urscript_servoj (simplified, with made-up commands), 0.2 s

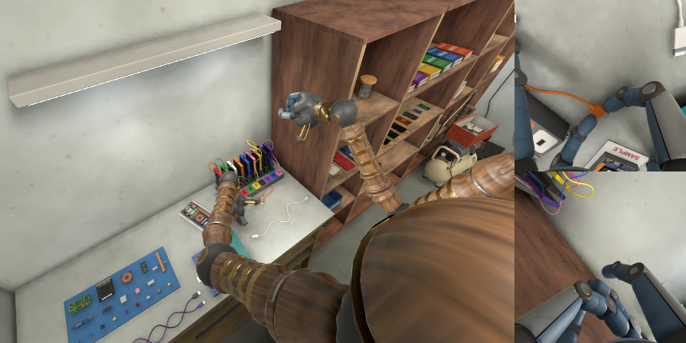R joints 20 10 -26 130 -4 -75 8, 751 -208 469, 91 0 -42, 42 -1 91, 0, tips 0 33 117, 18 0 179, 1 -8 151, -18 0 179. L joints 22 44 -79 58 44 -75 42, 717 106 -1, 0 0 -100, -100 -8 0, 24, tips 0 22 162, 146 0 158, 0 -22 162, -145 0 158. Torso joints 642. Base. Camera 138 368 1020, 55 -38 -74, -59 -81 -3
right: servoj([0.3427, 0.1759, -0.4574, 2.2727, -0.0681, -1.3038, 0.1406])
right: rq_move(255)
right: set_thumb([0.000, 0.033, 0.117])
right: set_index([0.018, 0.000, 0.179])
right: set_middle([0.001, -0.008, 0.151])
right: set_ring([-0.018, 0.000, 0.179])
left: servoj([0.3865, 0.7631, -1.3749, 1.0173, 0.7767, -1.3015, 0.7362])
left: rq_move(224)
left: set_thumb([0.000, 0.022, 0.162])
left: set_index([0.146, 0.000, 0.158])
left: set_middle([0.000, -0.022, 0.162])
left: set_ring([-0.145, 0.000, 0.158])
set_torso([0.642])
set_base([0.000, 0.000, 0.0000])

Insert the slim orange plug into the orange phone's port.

right: servoj([0.3423, 0.1779, -0.4574, 2.2710, -0.0678, -1.3045, 0.1413])
right: set_thumb([0.000, 0.035, 0.122])
right: set_middle([0.000, -0.021, 0.139])
left: servoj([0.3814, 0.7619, -1.3744, 1.0073, 0.7768, -1.2942, 0.7336])
left: rq_move(221)
left: set_thumb([0.000, 0.022, 0.163])
left: set_index([0.146, 0.000, 0.157])
left: set_middle([0.000, -0.022, 0.164])
left: set_ring([-0.147, 0.000, 0.158])
